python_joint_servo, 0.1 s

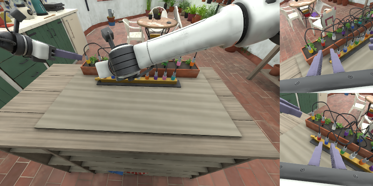R joints 115 5 -110 101 -129 56 94, 558 120 165, 75 34 -57, 41 -91 -1, 25. L joints 107 71 -101 99 -79 39 -5, 620 297 197, 71 -43 -57, -52 -86 0, 25. Torso joints 323. Base. Head 0 46. Camera 151 0 434, 70 0 -72, 0 -100 0
right.servo_j([2.008, 0.089, -1.926, 1.768, -2.251, 0.984, 1.640])
right.gripper.move(0.025)
left.servo_j([1.869, 1.242, -1.761, 1.732, -1.387, 0.678, -0.092])
left.gripper.move(0.025)
torso.move(0.323)
base.move(0.000, 0.000, 0.000)
head.move(-0.001, 0.800)

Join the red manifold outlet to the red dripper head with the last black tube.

right.servo_j([2.056, 0.229, -1.947, 1.918, -2.256, 0.979, 1.644])
right.gripper.move(0.064)
left.servo_j([1.907, 1.371, -1.762, 1.893, -1.430, 0.716, -0.037])
left.gripper.move(0.064)
head.move(0.002, 0.800)
